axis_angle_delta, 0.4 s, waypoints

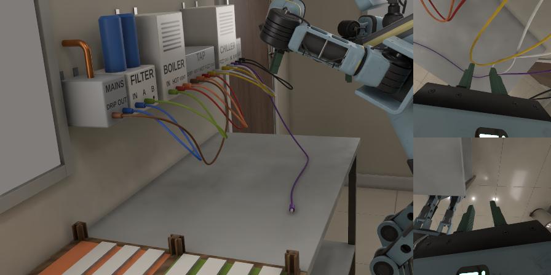R 368 -342 230, 0 1 -100, 43 -90 -1, 35. L 486 123 342, 27 19 -94, 59 -81 0, 35. Base. Camera -288 1697 613, 54 -79 -28, -83 -55 -7

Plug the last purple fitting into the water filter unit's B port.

right position: 0.0 0.0 0.1; rotation: -0.94 -0.31 0.14 0.1
left position: -6.5 10.5 -8.1; rotation: 0.04 -0.04 1.00 23.8
base: 0.0 0.0 0.0
